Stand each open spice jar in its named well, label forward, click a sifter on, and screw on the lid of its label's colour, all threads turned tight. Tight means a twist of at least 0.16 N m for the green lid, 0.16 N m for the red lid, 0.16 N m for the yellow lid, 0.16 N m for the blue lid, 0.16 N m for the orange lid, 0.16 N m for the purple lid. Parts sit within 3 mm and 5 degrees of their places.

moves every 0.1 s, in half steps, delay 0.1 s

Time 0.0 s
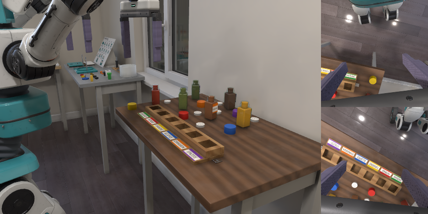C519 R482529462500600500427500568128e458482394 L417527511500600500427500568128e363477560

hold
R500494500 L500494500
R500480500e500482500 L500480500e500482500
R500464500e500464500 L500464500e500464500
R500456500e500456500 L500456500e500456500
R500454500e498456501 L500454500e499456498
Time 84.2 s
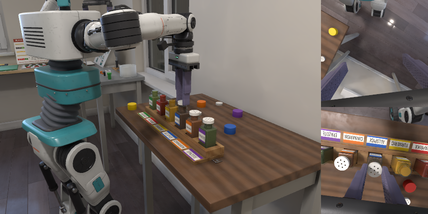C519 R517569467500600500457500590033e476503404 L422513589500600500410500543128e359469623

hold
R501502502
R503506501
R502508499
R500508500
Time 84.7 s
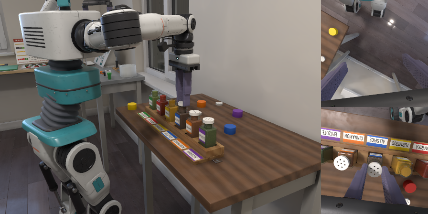C519 R517570467500600500457500590033e476503404 L422513589500600500410500543128e359469623

R498508501
R500508500
R500508500
hold
hold
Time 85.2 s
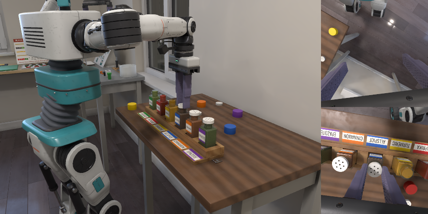C519 R517571467500600500457500590033e476503404 L422513589500600500410500543128e359469623

hold
R500510500
R500520500
R500528500
R500534500
R500534500
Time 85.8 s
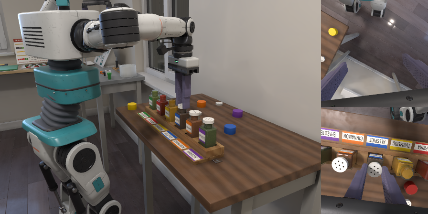C519 R517572467501600500457500590033e476502404 L421513589500600500410500543128e359469623

hold
hold
hold
R500522500
R500516500
R500508500
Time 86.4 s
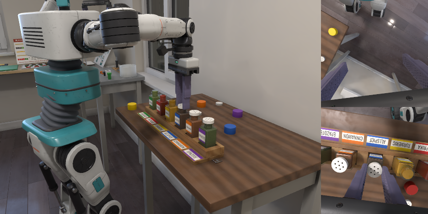C519 R517572467501600500457500590033e476502404 L421513589500600500410500543128e359469623

R500502500501500502521
R500500500
hold
hold
hold
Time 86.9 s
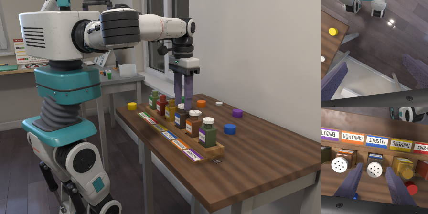C519 R517572467500600500457500590054e476502404 L422513589500600500410500543128e359469623

hold
R500488500
R501476502
R505468508
R513468520
R529480548
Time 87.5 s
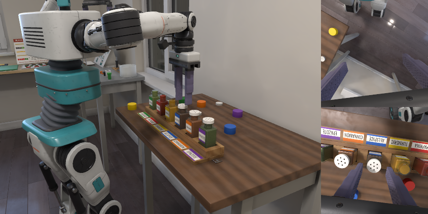C519 R518567469500600501457500590054e477502405 L422513589500600500410500543128e359469623

R548496576
R561508596
R566516608
R565522610
R568530611499500498500
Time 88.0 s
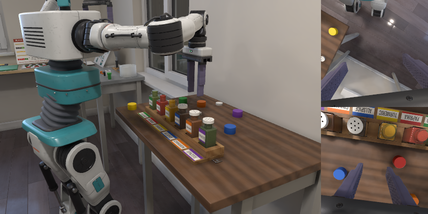C519 R532567493499600500457499590054e501508421 L422513589500600500410500543128e359469623

R569534613e571534609
R568536611
R570532610
R570534610
R571534612
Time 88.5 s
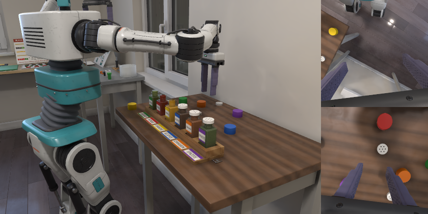C519 R551576524499600499457500590054e520518453 L422513589500600500410500543128e359469623

R570534610
R565532599
R558528584
R544518560
R526508533
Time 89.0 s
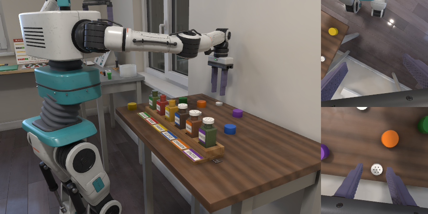C519 R567585551498600499457500590054e522521489 L422513589500600500410500543128e359469623

R515502512
hold
hold
R503500501
hold
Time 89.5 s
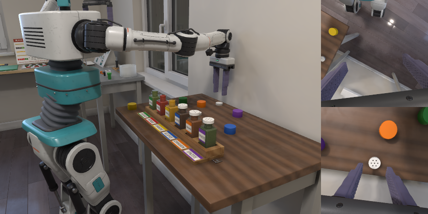C519 R569586553500600500457500590054e520520496 L422513589500600500410500543128e359469623

hold
R500510500
R500522500
R500544500
R500560500
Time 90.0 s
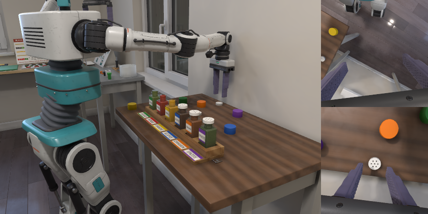C519 R569589554500600500457500590054e520521497 L422513589500600500410500543128e359469623

R499552498
R500530500500500500469
R500514500
R500506500
hold
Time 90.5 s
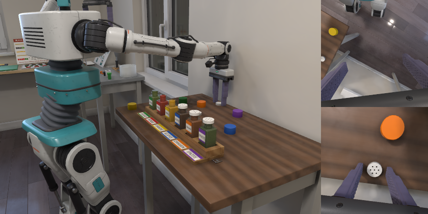C519 R569599553500600500457500590054e519526498 L422513589500600500410500543128e359469623

hold
R500500500
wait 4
R499494498
R493486493
R475470473
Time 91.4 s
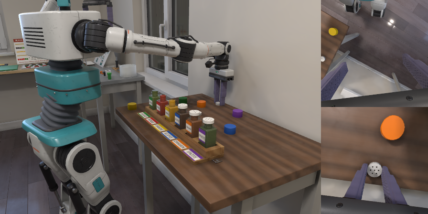C519 R569599553500600500456500590033e519526498 L422513589500600500410500543128e359469623

R457454452
R441442431
R427438418
R420438411
R418436408
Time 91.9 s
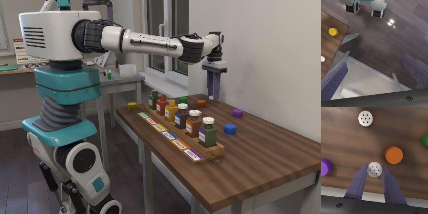C519 R556586539501600500457500590033e523523471 L422513589500600500410500543128e359469623

R417434406
R415434407
R415446407
R417462406
R417480406
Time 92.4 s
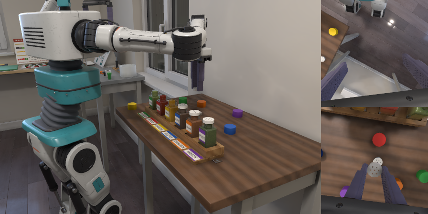C519 R534569514501600500457500590033e516515441 L422513589500600500410500543128e359469623

R417492406
R420498411
R427502421
R448510446e438484445
R472518468
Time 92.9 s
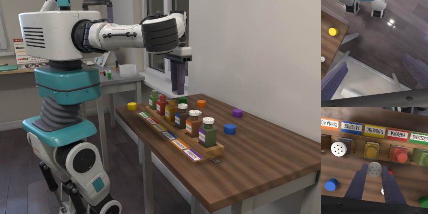C519 R512566489501600500457500590033e496506416 L422513589500600500410500543128e359469623

R490514488
hold
R500500500
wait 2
R502502499
R503506501
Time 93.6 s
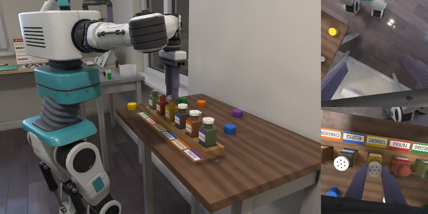C519 R508569485500600500456500590033e491505412 L422513589500600500410500543128e359469623

R501508502
R500508500
R500508500
R500508500
hold
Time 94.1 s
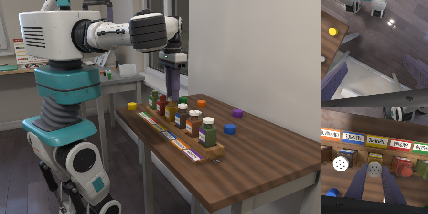C519 R508571485500600500457500590033e491505412 L422513589500600500410500543128e359469623

hold
R500500500
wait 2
R500508500
R500518500
R500526500
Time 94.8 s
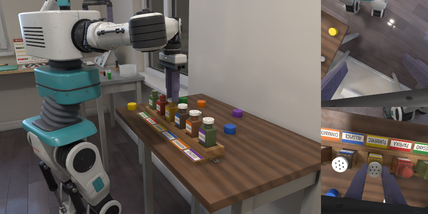C519 R508572485500600500457500590033e491505412 L421513589500600500410500543128e359469623

R500532500
R500534500
hold
hold
hold
R500522500
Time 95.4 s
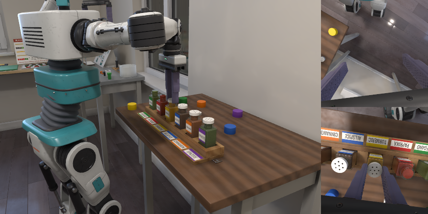C519 R508572485501600500457501590033e491505412 L421513589500600500410500543128e359469623

R500514500
R500508500
R500500500501500502521
hold
hold
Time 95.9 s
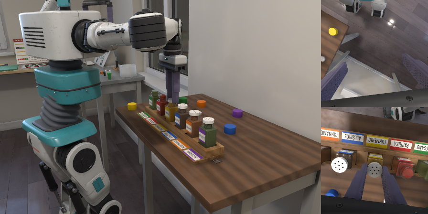C519 R508572485500600500457500590033e491505412 L422513589500600500410500543128e359469623

hold
hold
R500500500
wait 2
R500488500
R501476502
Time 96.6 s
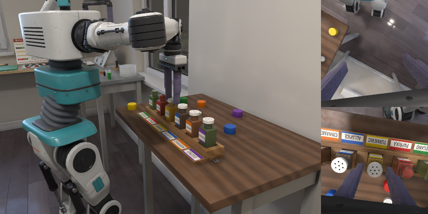C519 R508572485500600500457500590054e491505412 L422513589500600500410500543128e359469623

R504468507
R512468514
R530484535
R547506558
R559530571
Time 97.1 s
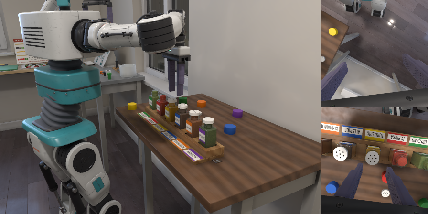C519 R513566491500600500457500590054e496506416 L422513589500600500410500543128e359469623

R566544579
R567554580
R567560580
R564558575501500497500
R557552565
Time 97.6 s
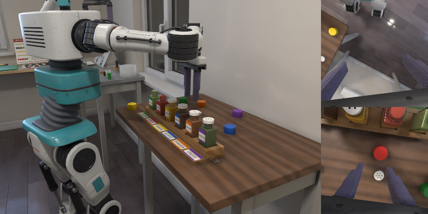C519 R531579513499600500457500590054e514516437 L422513589500600500410500543128e359469623

R538534544
R520518523
R510506508
hold
R500500500
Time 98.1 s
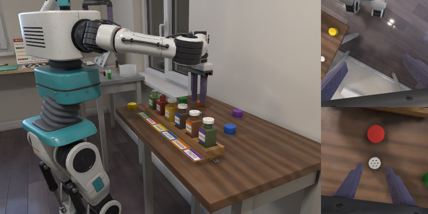C519 R538586521500600500457500590054e519521449 L422513589500600500410500543128e359469623

hold
hold
hold
R500510500
R500522500
R500544500e500504500
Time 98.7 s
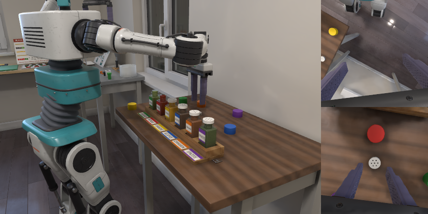C519 R538586521500600500457500590054e518521448 L422513589500600500410500543128e359469623

R500560500
R500550500
R500530500500500500469
R500514500
R500506500
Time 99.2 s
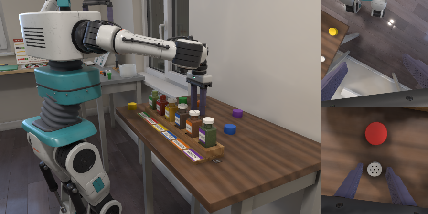C519 R538598521500600500457500590054e518523449 L422513589500600500410500543128e359469623

R500504500
hold
hold
R497494499
R492480495
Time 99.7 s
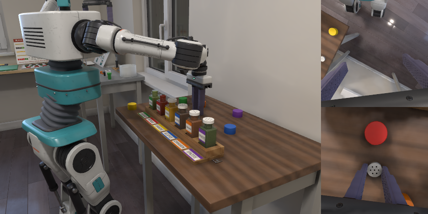C519 R538599521500600500457500590033e518523449 L422513589500600500410500543128e359469623

R472450487
R450422475
R428404466
R413396459
R406402454
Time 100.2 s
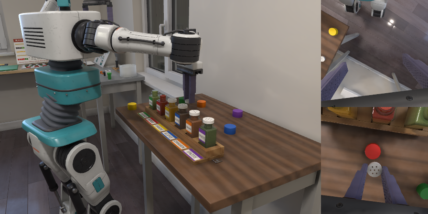C519 R525580515501600500457500590033e516518442 L422513589500600500410500543128e359469623

R406416454
R412452457
R423488462
R448510475
R472520487
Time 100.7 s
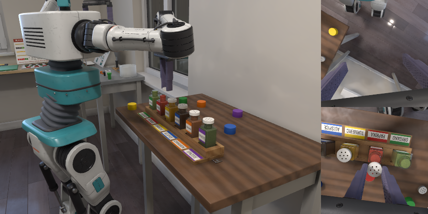C519 R502566504501600500457500590033e510512431 L422513589500600500410500543128e359469623

R488516496
R497506499
hold
hold
R499502498
R499506498
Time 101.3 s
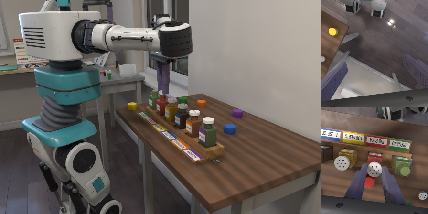C519 R500569503500600500457500590033e508511429 L422513589500600500410500543128e359469623

R499508498
R499508498
R500508500
R500508500
hold
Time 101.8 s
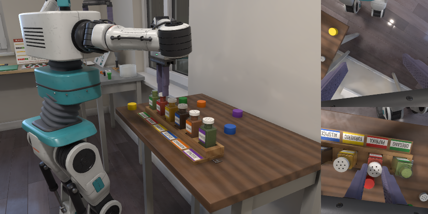C519 R500571502500600500457500590033e508511428 L422513589500600500410500543128e359469623

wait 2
R500510500
R500520500
R500526500
R500534500
hold
